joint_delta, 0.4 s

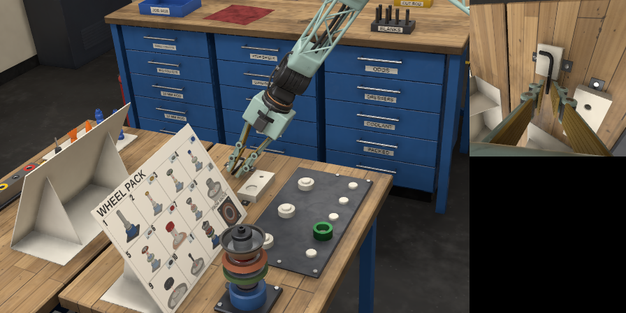R joints 1 52 93 -113 -14 23, 1038 49 25, 49 21 -85, -87 0 -50, 17. Torso joints 145. Camera 239 1397 977, 44 -74 -50, -88 -46 -9

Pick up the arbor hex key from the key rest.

R500503498510501491500
